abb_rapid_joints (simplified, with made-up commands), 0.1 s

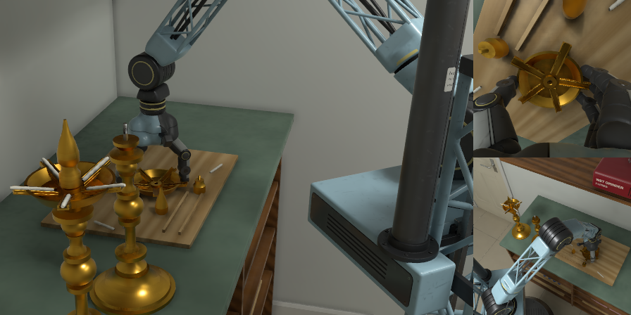R joints -24 45 12 99 -14 37 -46, 648 367 37, 0 0 -100, 2 100 0, 133, tips 0 -75 177, 30 60 179, 0 81 176, -30 61 178. Torso joints 545. Base. Camera -689 796 756, 81 -39 -43, -42 -91 3
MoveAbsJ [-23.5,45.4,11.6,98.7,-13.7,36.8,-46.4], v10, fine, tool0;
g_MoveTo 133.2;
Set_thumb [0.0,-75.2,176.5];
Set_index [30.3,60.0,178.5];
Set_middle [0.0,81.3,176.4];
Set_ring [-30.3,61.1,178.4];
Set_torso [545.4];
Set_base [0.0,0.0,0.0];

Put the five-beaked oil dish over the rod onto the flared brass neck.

MoveAbsJ [-23.5,45.1,11.6,98.9,-13.6,36.9,-46.4], v20, fine, tool0;
g_MoveTo 118.6;
Set_thumb [0.0,-65.0,177.6];
Set_index [30.3,58.7,178.5];
Set_middle [0.0,63.1,179.3];
Set_ring [-30.3,60.0,178.5];
Set_base [0.1,0.0,0.0];
